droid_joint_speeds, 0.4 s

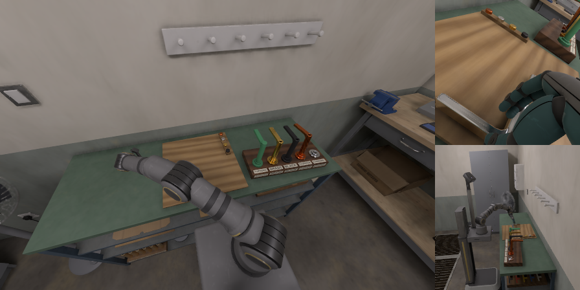R joints -47 60 1 56 -36 86 152, 494 287 60, 29 0 -96, 0 -100 0, 30, tips 13 18 104, 17 60 105, 4 61 105. Torso joints 577. Base. Camera 16 139 688, 65 -18 -73, -26 -97 0

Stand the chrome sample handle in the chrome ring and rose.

[0.00, 0.08, -0.01, -0.01, 0.01, -0.05, 0.06, 0.72, 0.000, 0.011, 0.000, 0.002, -0.012, 0.000, 0.000, -0.012, 0.000, 0.000, 0.000, 0.000, 0.000]
